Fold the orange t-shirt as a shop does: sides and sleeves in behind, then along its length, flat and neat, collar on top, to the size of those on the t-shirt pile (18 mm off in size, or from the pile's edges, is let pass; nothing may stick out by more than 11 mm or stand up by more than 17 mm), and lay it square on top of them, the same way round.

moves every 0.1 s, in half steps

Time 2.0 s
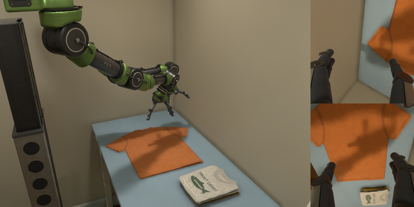C523 R502671609500600500594500535126t500425646i512574647m488574647e466592549 L532669651545588517418548469126t500575645i512426647m488426647e440606616

hold
hold
hold
R497498497 L496498498
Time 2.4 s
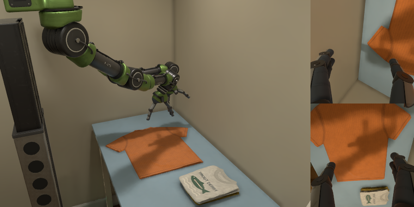C523 R502671609500600500594500535126t500425646i512574647m488574647e466592549 L532669650545588517418548469126t500575645i512426647m488426647e440606616

R498500499503498499500t500501500i500499500m500499500 L496500500501498498500t500499500i500501500m500501500
R500502500505494498500i500499500m500499500 L494500504501494498500
R500504500508492497500 L492502503501490498500
R502506501511490496500 L489502504502486496500
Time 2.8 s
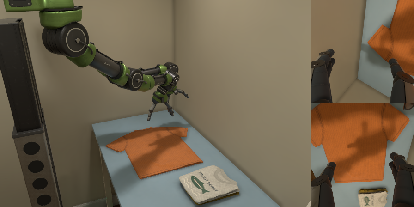C523 R502671610501600503592498538126t500426646i512573647m488573647e466593549 L531669651545587519419549466126t500574645i512427647m488427647e439607616

R504508502514486498500 L485504504503484497500t500499500i500501500m500501500
R504510502517484497500t500504501i500497501m500497501 L481506507504480495500t500496501i500503501m500503501
R505510504520480496500t500502500i500498500m500498500 L480506510505476494500t500498500i500502500m500502500
R504512506521476492500t500505502i500496501m500496501 L475508511503472493500t500495501i500504501m500504501
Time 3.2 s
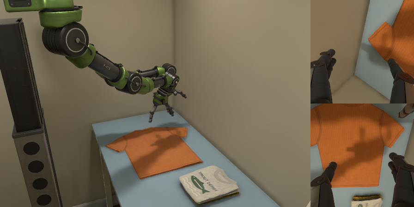C523 R504673611502599513588492547124t500429646i512570647m488570647e465596546 L528670653545586526426552458125t500571646i512429647m488429647e436609615

R504514506524472491500t500501499i500498499m500498499 L470508513503470493500t500499500i500502500m500502500
R502512505527470490500t500504501i500498501m500498501 L465510513504466491500t500495501i500504501m500504501
R501512503528466491500t500511502i500493502m500493502 L461510513504462491500t500499499i500501499m500501499
R499510502527464488500t500501500i500499500m500499500 L457508511502460490500t500496501i500502501m500502501
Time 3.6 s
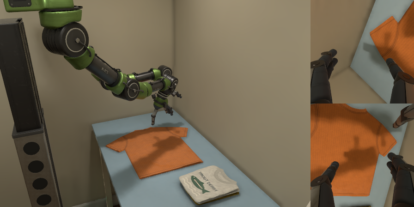C523 R504676613504596528577479560113t500436648i512566648m488566648e462602542 L523672656542583537438556445118t500567646i512433647m488433647e430614613

R498508499528462487500t500506501i500494501m500494501 L454506509502458490500t500489502i500508502m500508502
R496506498526460486500t500497498i500502498m500502498 L451506510501458489500t500499500i500501500m500501500
R494504495526460486500t500501500i500499500m500499500 L448508507501458489500t500493501i500506501m500506501
R493502492524458487500t500511501i500492501m500492501 L446506506501458489500t500504498i500497498m500497498
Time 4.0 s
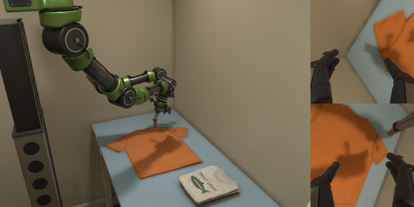C523 R504677613503590544560463571112t500436647i512565648m488565648e458609536 L514674658537580547457559432107t500561647i512437648m488437648e422619611

R490502489524458487500t500501499i500498499m500498499 L446506502501458489500t500499500i500500499m500500499
R489500486522458486500 L445504501498458490500t500489501i500508501m500508501
R486498483520458485500t500499499i500500499m500500499 L445502499498458490500t500499499i500502499m500502499
R483496479518458484500t500499499i500500499m500500499 L444502498498458490500t500503498i500499499m500499499
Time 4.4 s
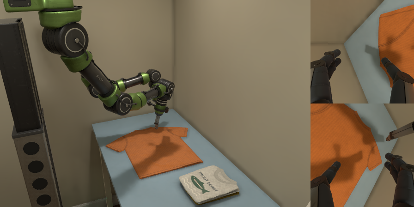C523 R502677612498584555537450578105t500439646i512561647m488561647e454614530 L505674659529579554479561423100t500557647i512441648m488441648e414623608

R480496477517456483500t500505501i500496501m500496501 L441502495498458490500t500498500i500503500m500503500
R479496475517456483500t500500499i500498499m500498499 L440502492496458489500t500501499i500501499m500501499
R478494472516456481500t500505501i500495501m500495501 L439498489494458489500t500496500i500503500m500503500
R478494468513456482500t500500499i500499499m500499499 L440498487494458489500t500487500i500510501m500510501
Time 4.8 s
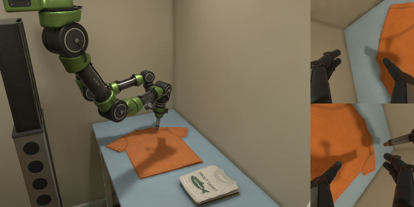C523 R498676608491579561510440579098t500442647i512557647m488557647e449619523 L495675659520579558502559419099t500558646i512442647m488442647e406626605

R477492463511456481500t500505500i500496500m500496500 L439498485494458489500t500500499i500500499m500500499
R476492460511456481500t500514501i500489501m500489501 L440498483493458490500t500494500i500506500m500506500
R477492459509456480500t500500499i500500499m500500499 L439496480492460490500t500504499i500500499m500500499
R476492456507456479500t500504500i500495500m500495500 L439494479492460490500t500498500i500501500m500501500
